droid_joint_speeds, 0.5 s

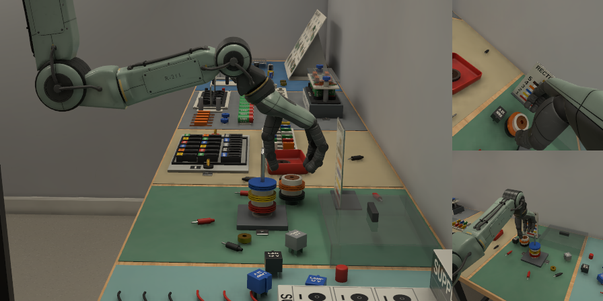R joints 6 -1 106 4 -68 -6, 572 -20 92, 1 0 -100, 100 -1 1, 53, tips 20 20 149, 27 92 150, 5 93 150, -16 93 146. Torso joints 821. Camera 320 -1326 515, 8 95 -29, 100 -9 0

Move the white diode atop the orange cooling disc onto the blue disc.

[0.00, -0.01, -0.12, 0.00, 0.13, -0.01, 0.62, 0.000, 0.015, 0.000, 0.000, -0.011, 0.000, 0.000, -0.007, -0.001, 0.000, -0.005, 0.000, 0.000]
